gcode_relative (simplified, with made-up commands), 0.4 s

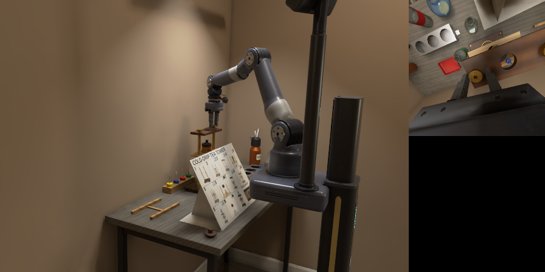R 521 -242 332, -1 1 -100, 10 99 1, 39. Base. Camera -304 1444 614, 46 -87 -18, -88 -47 3

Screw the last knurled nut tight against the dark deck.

G91 G1 X-0.1 Y0.1 Z-0.1 A0.2 B-0.7 C50.4 S39.4
